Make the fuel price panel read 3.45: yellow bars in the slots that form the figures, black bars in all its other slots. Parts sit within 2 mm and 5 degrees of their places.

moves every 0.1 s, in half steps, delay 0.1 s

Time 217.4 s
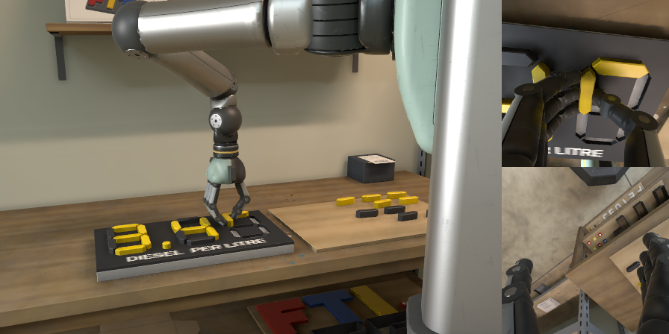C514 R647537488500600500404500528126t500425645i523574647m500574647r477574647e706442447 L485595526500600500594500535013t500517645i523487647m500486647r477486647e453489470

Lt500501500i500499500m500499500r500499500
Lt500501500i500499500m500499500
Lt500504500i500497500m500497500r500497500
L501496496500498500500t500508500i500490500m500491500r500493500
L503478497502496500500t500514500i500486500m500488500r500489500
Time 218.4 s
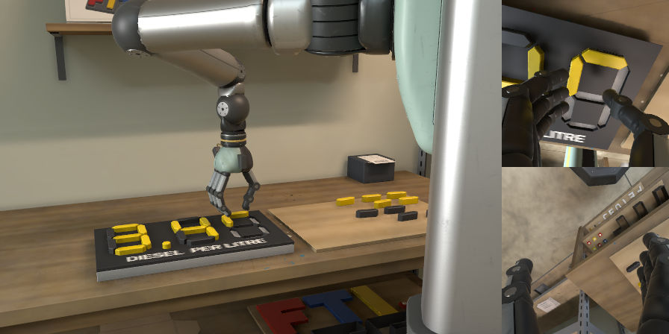C514 R647537487500600500404500528126t500425645i523574647m500574647r477574647e706442447 L494587527500600500585500552040t500530645i523472647m500472647r477473647e455487474

L605494514500462500500
L604498512500462500500
L606498512500462500500
L604498512500462500500
L603498514502462500500
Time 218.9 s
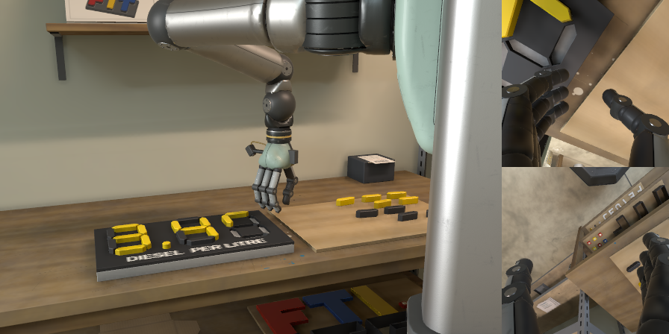C514 R647537488500600500404500528126t500425645i523574647m500574647r477574647e706442447 L522587531500600500562500578040t500530645i523472647m500472647r477472647e469485496

Re500504502 L603498514502462500500e577494570
L603496514500462500500e584496567
L604496512500462500500e585500561
L606498512502462498500e587506553
L604498512502462498500e588504547
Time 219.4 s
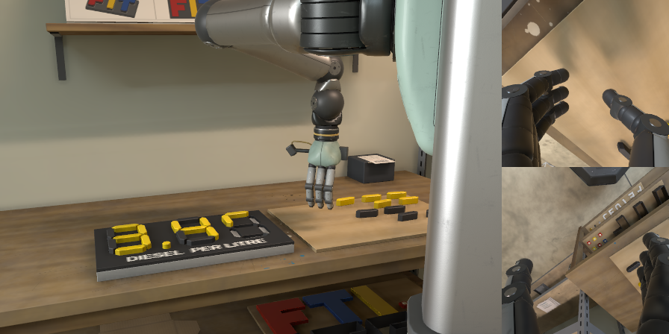C514 R647537488500600500404499528126t500425645i523574647m500574647r477574647e706442447 L550587535499600500531500595040t500530645i523472647m500472647r477472647e491485513

L602498512500462500500
L605498514500462500500
L603500514500462500500
L606500512502462498500
Re500502500 L602504512502462498500e604496518
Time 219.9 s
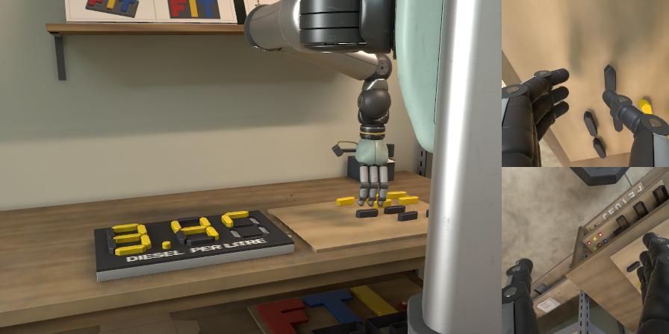C514 R647537488500600500404500528126t500425645i523574647m500574647r477574647e706442447 L579587539499600499495501600040t500530645i523472647m500472647r477472647e517488522

L598512513502464500500e610496513
L579518511502466500500
L554522505500470500500
L524514503500482498500
L504504499
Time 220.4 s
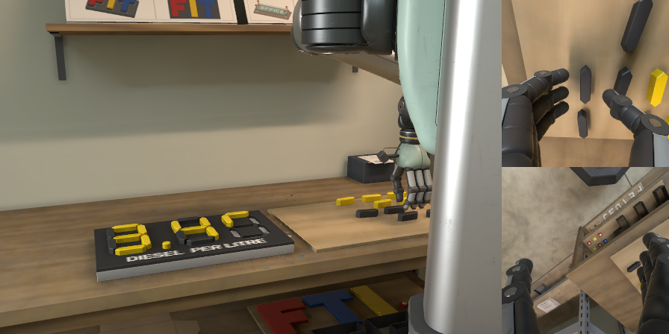C514 R647537488499600500404499528126t500425645i523574647m500574647r477574647e706442447 L600591542499600499465500594040t500530645i523472647m500472647r477472647e537490523

hold
hold
hold
hold
L498498500
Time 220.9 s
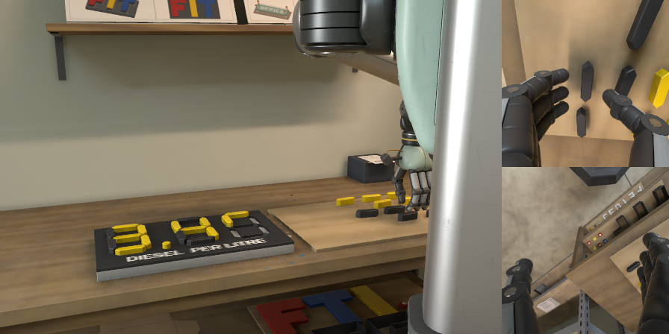C514 R647537488499600500404499528126t500425645i523574647m500574647r477574647e706442447 L600591542499600500464500593040t500530645i523472647m500472647r477472647e536490523

hold
L498498500
hold
hold
L498516498500498500500t500499500i500502500m500502500r500502500
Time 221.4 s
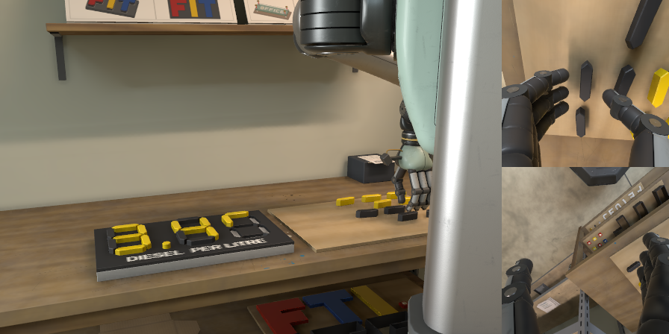C514 R647537488499600500404499528126t500425645i523574647m500574647r477574647e706442447 L600591543499600500464500593040t500530645i523472647m500472647r477472647e536490523

L498532498t500495500i500505500m500506500r500506500
L498534498500498500500t500492500i500509500m500509500r500509500
L498524498t500489500i500511500m500511500r500511500
L498512498t500488500i500512500m500512500r500512500
Lt500488500i500505500m500506500r500506500
